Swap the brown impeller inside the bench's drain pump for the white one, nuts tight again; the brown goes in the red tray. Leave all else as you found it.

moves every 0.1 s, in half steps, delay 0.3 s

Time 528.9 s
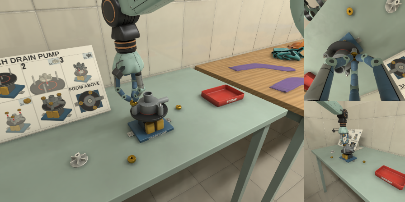C530 R481567372500600500440500580008t500488647i510506647m490506646e542486313

R500500500502618499500
R500500500500618500500
R500500500501618502500
R500500500502618499500
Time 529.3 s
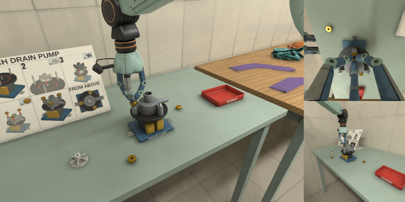C530 R481567372500600500524500597008t500488647i510506647m490506646e541486313

R500500500502618499500
R500500500502618499500
R500500500502618499500
R500500500502618499500
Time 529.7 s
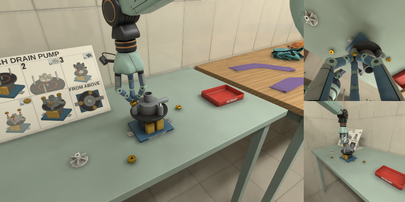C530 R481567372500600500591500542008t500488647i510506647m490506646e542486313

R500500500500610500500
R500500500500570500500
hold
hold
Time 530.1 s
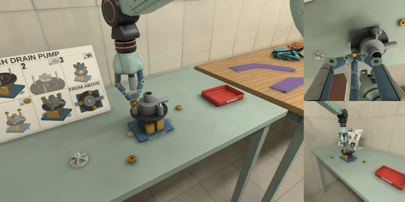C530 R481567372500600500590500457008t500488647i510506647m490506646e542486313

R500500500500500500500
hold
R500502500
R500512500
R502520499500492500500
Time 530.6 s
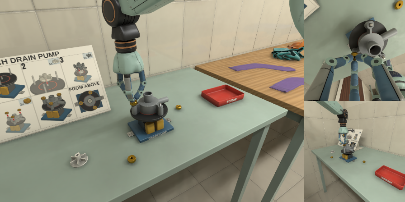C530 R481567372500600500585500448008t500488647i510506647m490506646e542486313

R500514500500450500500
R498512501500406500500
R498512501498384501500m500502501
R500512500498378501500i501500502m499503502
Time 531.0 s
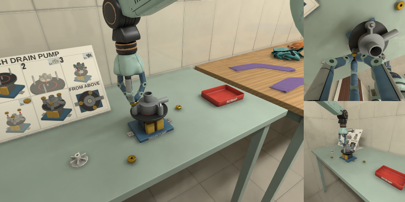C530 R481568372500600500592500462006t500488646i510505645m490504645e541486313

R498512501498380501500i502500502
R498512501498380501500
R498512501498380501500m500504502
R498512501498380501500i503500502
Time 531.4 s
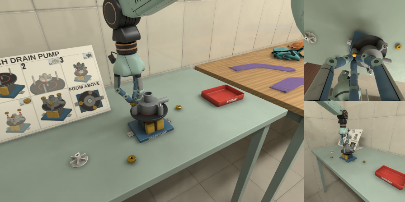C530 R481568372500600500589500546007t500488646i509506646m490504646e542486313

R498512501499380498500
R498514501499380498500i504500502m499505502
R498514501498378501500
R498514501496378501500
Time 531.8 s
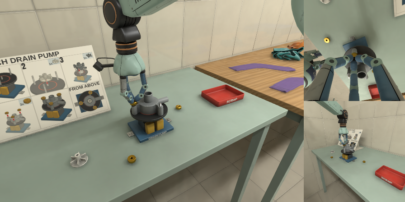C530 R481568372500600501520499598006t500488646i509506646m490504646e542486313

R498514501498380499500i505500502m499506502
R498514501498380499500
R498512501498378499500i505500503m499507503
R498512501498380499500
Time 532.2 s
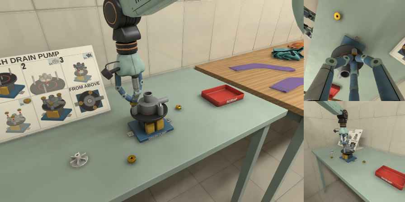C530 R481568372500600501436499577006t500488646i509506646m490504646e542486313

R498514499498382501500i505501503m498507503
R499514498498382501500m498508502
R499514498499380498500i506501502
R498514499499380498500
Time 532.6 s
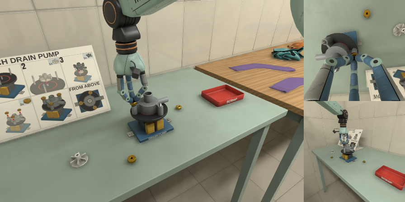C530 R481567372499600500400499497006t500488646i509505646m491504646e542486313

R498514499498378499500i506501503m497508503
R500512500498378499500i506501503
R500512500500380500500
R499514498500380500500i507501503m496508503
